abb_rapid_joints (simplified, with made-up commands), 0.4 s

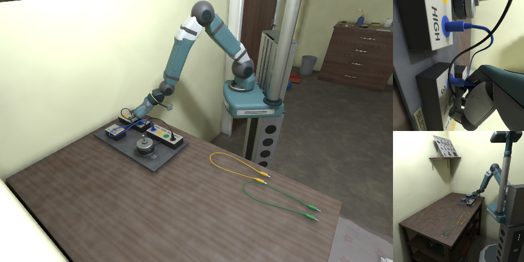R joints -17 34 121 -32 -58, 624 153 59, 63 -34 -70, 50 86 3, 0, tips 18 36 106, 20 50 106, 6 44 69. Torso joints 622. Base. Camera 327 1087 667, -2 -80 -60, -100 3 -2
MoveAbsJ [-17.2,33.7,121.1,-32.3,-57.9], v10, fine, tool0;
g_MoveTo 0.0;
Set_thumb [17.5,36.2,105.8];
Set_index [19.6,50.2,105.9];
Set_middle [6.4,43.9,68.7];
Set_torso [621.8];
Set_base [0.0,0.0,0.0];

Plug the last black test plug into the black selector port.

MoveAbsJ [-17.2,33.7,121.0,-32.3,-57.9], v10, fine, tool0;
g_MoveTo 13.4;
Set_thumb [17.5,28.1,106.6];
Set_index [16.8,69.8,107.3];
Set_middle [6.4,43.5,72.8];
Set_base [0.1,0.0,0.0];
